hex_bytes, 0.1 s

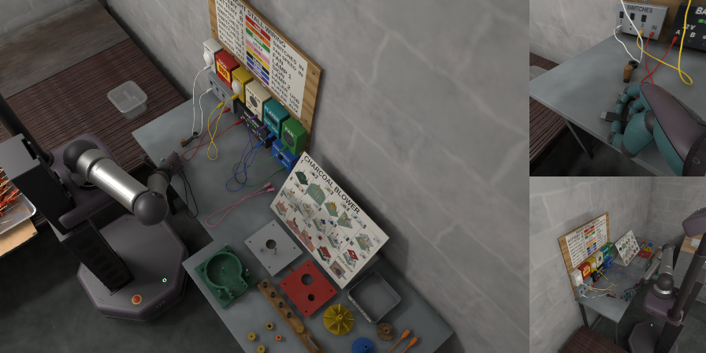R -389 1637 1002, -39 83 39, 65 -5 76, 3, tips 19 33 106, 22 59 108, 6 44 66, -9 40 59, -21 40 53. Base. Camera 1634, 1 87 50, 100 -1 0

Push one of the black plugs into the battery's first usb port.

849815799800800800FFF800800800800800800800800800800800800800800800800800800
